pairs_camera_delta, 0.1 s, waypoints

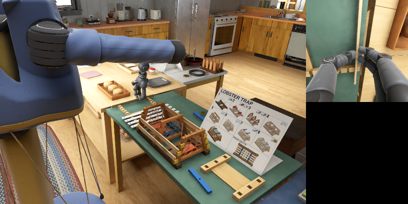R -98 -36 1744, -14 79 60, -54 -57 62, 1, tips 0 -12 176, 15 11 178, -15 11 178. Camera 1575, 1 -89 -45

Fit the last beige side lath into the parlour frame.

position x=+0 y=-6 z=-4 rotation rx=-0.6 ry=+0.0 rz=+0.0 grip=-1 thumb thumb_x=+0 thumb_y=+23 thumb_z=-12 index index_x=+0 index_y=-18 index_z=-8 middle middle_x=+0 middle_y=-19 middle_z=-9
